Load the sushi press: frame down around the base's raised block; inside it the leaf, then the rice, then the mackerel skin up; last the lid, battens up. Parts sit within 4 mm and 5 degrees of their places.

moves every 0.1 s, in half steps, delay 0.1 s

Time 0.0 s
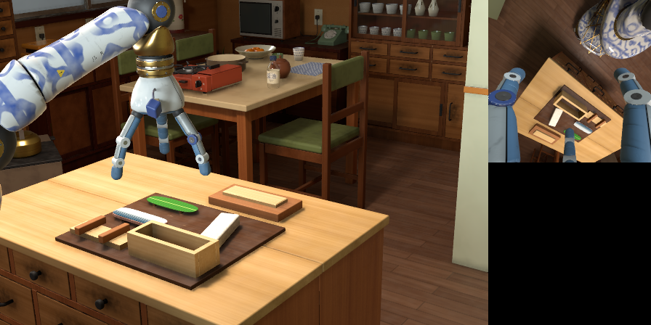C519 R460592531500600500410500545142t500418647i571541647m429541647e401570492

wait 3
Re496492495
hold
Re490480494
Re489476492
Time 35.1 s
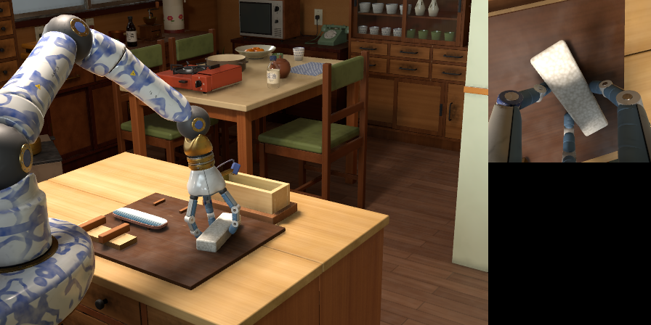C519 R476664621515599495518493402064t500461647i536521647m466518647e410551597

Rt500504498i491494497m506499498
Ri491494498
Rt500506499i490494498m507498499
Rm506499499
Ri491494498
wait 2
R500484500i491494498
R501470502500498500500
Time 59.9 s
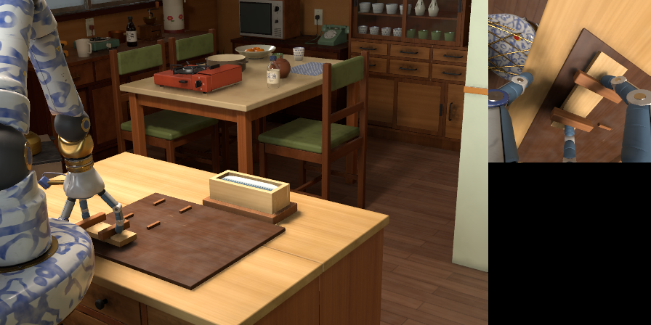C519 R407657616505600507560491580113t500430646i553531646m446531646e392521576

R551436529
R573442538
R588458545
R596472548
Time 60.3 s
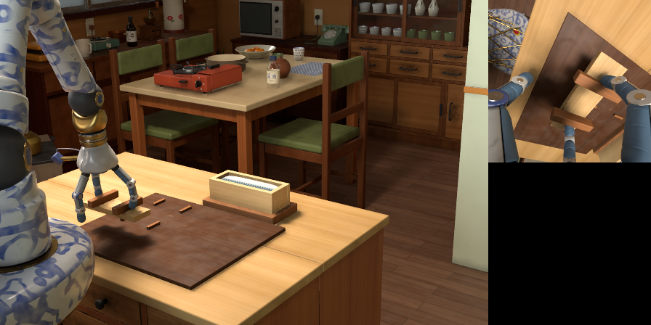C519 R419644623505600507559491580113t500430646i553531646m446531646e397518573

R598484549500498500500e544526528
R598492549e544532532
R599494550
R597496551
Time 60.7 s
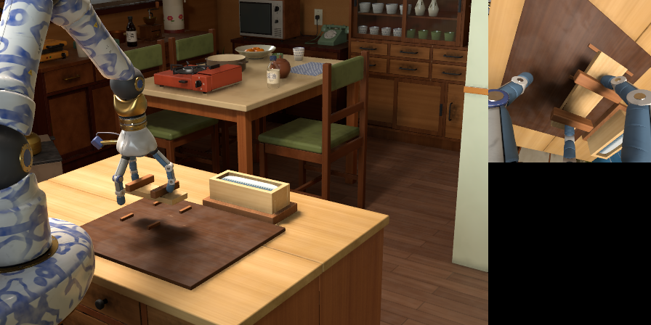C519 R440641634505600506558492581113t500430646i553531646m446531646e407525579

R597496551
R599496550502498499500
R598496549
R596496549
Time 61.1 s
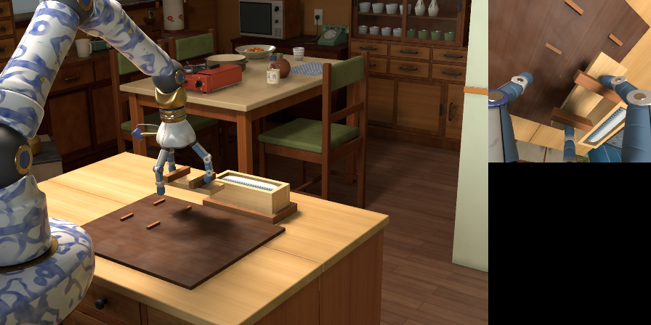C519 R462640644505600506558492581113t500430646i553531646m446531646e419536586

R597496551
R597498551
R589502547
R573506538
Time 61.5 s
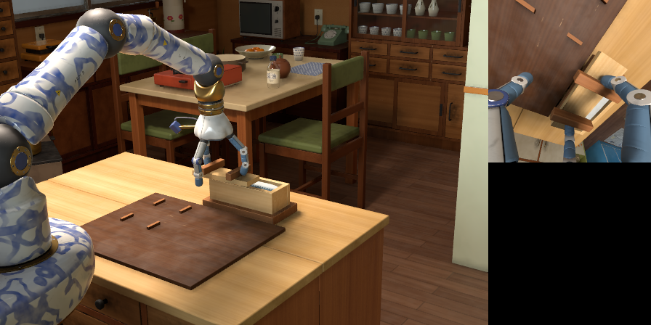C519 R482640655505600506558493581113t500430646i553531646m446531646e433555591

R550508527
R533510518
R516506510
hold
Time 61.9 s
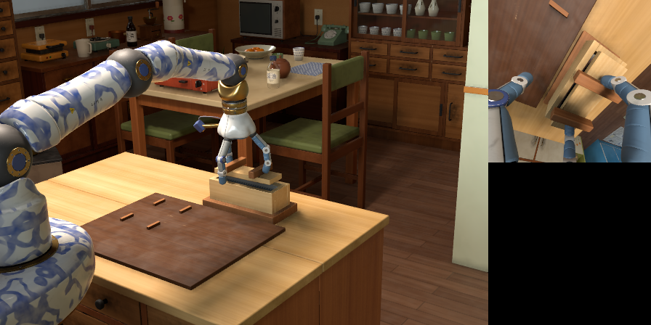C519 R492642660505600506558492581113t500430646i553531646m446531646e440570591

hold
hold
hold
hold
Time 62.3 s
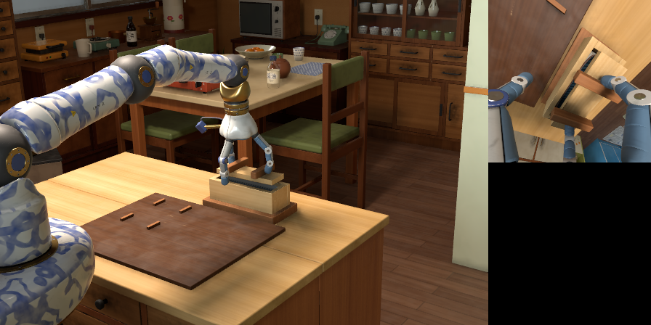C519 R492642660505600507558491581113t500430646i553531646m446531646e440570591

hold
R499506498
R496512495500502500500
R496514495
R496512497500502500500
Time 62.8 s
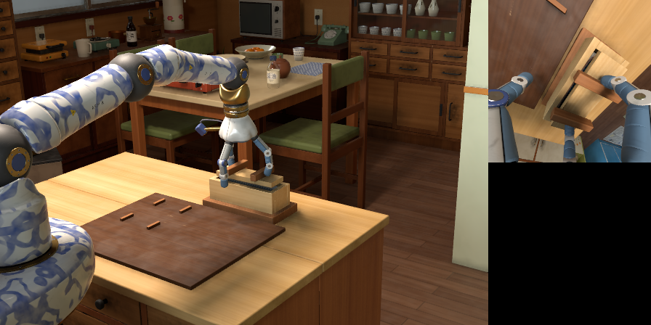C519 R492644660505600507559491581113t500430646i553531646m446531646e439569592

R497512499
R500510500
hold
hold
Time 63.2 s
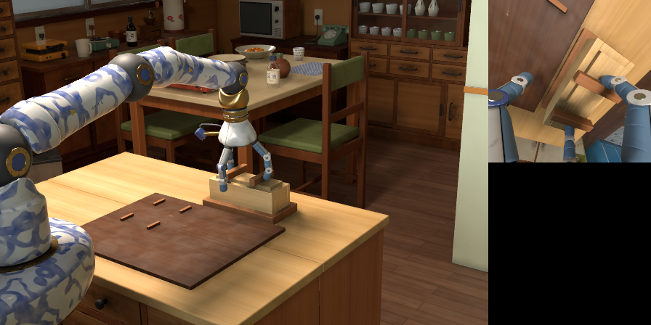C519 R491646659505600507559491580113t500430646i553531646m446531646e439570592

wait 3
Ri500499500m501499500
Ri500500501m500500501
R500498500t500499500i501501500m499501500
R500494500t500498500i500501500m499501500
R500484500t500497500i501502500m499502500
R499472498t500496500i502502500m498502500
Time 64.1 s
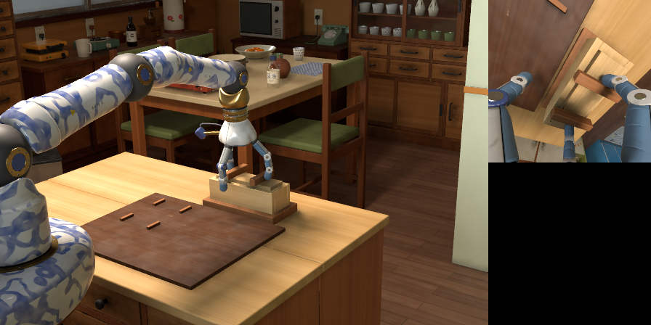C519 R491645659505600507559491580117t500429646i555531646m443532646e439569592

R496454495t500496500i508505500m494504500
R490440489t500500501i507504500m495503500
R480434472t500503500i505502500m497502500
R469436453i501500500
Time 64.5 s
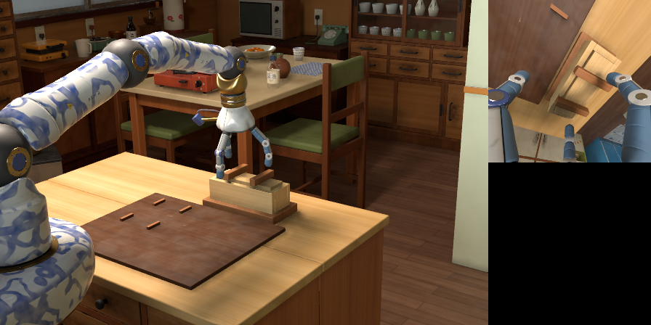C519 R489634657505600507559491580128t500427647i561536646m439535647e436557590

R464448446
R463466451t500501500
R473480462
R482488475
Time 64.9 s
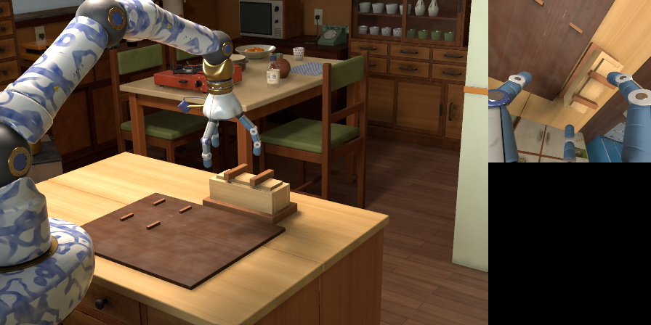C519 R482625647506600507559491580126t500429646i561535646m439535647e428538583

R491494486
R498498496
hold
hold
